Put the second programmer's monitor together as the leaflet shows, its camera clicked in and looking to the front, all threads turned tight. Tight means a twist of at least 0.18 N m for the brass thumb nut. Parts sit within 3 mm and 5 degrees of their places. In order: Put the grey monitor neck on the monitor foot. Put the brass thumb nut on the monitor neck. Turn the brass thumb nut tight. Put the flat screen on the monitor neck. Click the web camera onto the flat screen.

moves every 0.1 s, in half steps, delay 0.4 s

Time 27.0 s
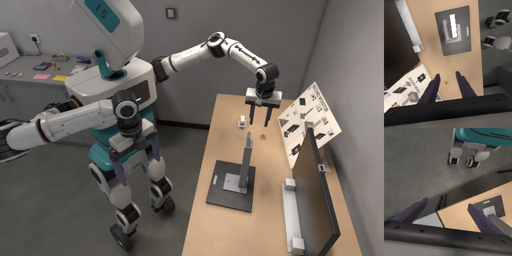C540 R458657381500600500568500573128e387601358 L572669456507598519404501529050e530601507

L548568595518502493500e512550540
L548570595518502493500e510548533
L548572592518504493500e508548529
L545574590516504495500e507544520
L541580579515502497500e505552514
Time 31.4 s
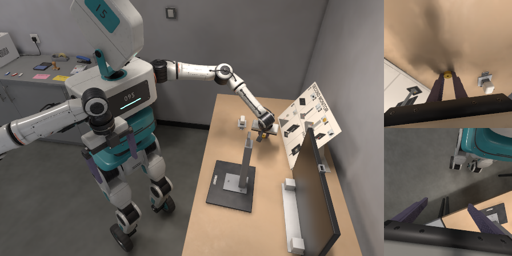C540 R436656384501600500568500573128e369605357 L600736510520584551407500536025e538643519

R500500500
L500496500
L500476500
L498454499
L489450492499502502500
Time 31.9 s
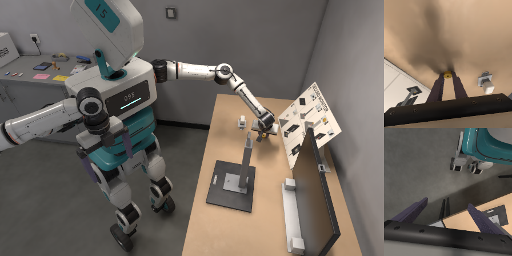C540 R434656384500600500568500573128e365605357 L600736510520584551407500536025e538642519

L475456486500502503500
Re502500501 L452460471502504504500e499468514
L428464455501508506500e499466512
L408468440501510506500e499474504
L395472433502510507500e499480494
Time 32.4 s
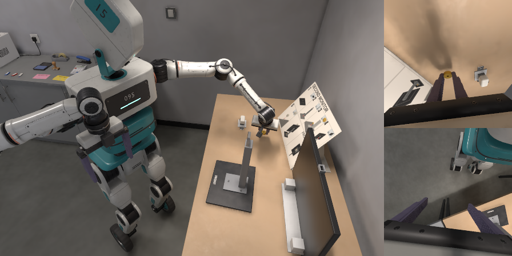C540 R434656384500600500568500573128e365605357 L598727508520584550407500537025e538638523

L392476430501510508500e501482478
L391478429501510508500
L391478425501508508500
L395478420501508508500
L400480414501506506500e498492423
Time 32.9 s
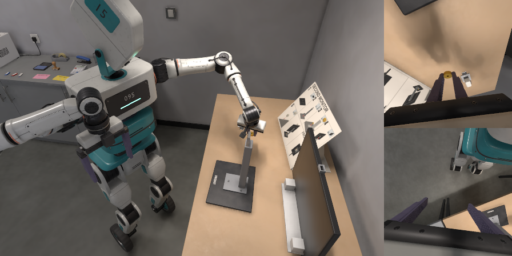C540 R434656384500600500568500573128e365605357 L576718494521585549411496545025e538631525

L405482407501504506500e492488411
L415480400499500504500
L427482391499494502500
L444486382498490499500
L461494380500486497500e453500381
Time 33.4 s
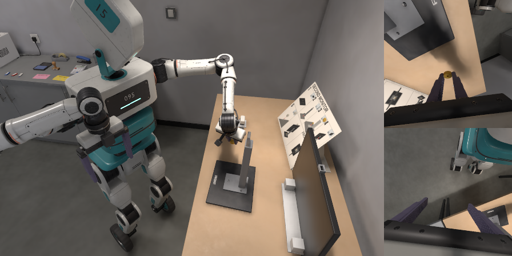C540 R434656384500600500568500573128e365605357 L548712472521585548415491552025e538628512

L477506392498480496500e447502392
L495518408498476493500e447518412
L514538435497474490500e455540428
L530552457498472489500e460548447
L539558479500476490500
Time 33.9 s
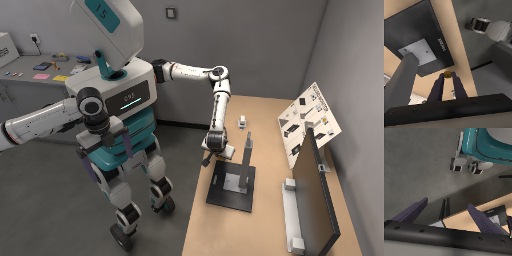C540 R434656384500600500568500573128e365605357 L532708441516585550410491543025e530628482

L539556495500484493500
L535546504499492494500
L526534509
L515518507500500497500
L508506503
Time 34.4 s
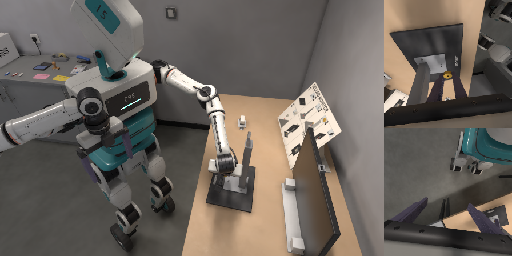C540 R434656384500600500568500573128e365605357 L537720428509584554402498520025e517638462

L502502501
hold
hold
hold
hold
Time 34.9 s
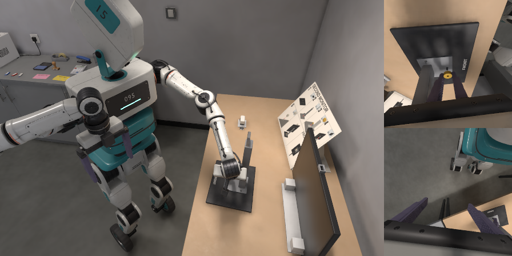C540 R434656384500600500568500573128e365605357 L541726429510584554402500518025e515644461

L502506501
L502514501
L500516500
L500512500
L500510500
L500510500
hold
L500504500
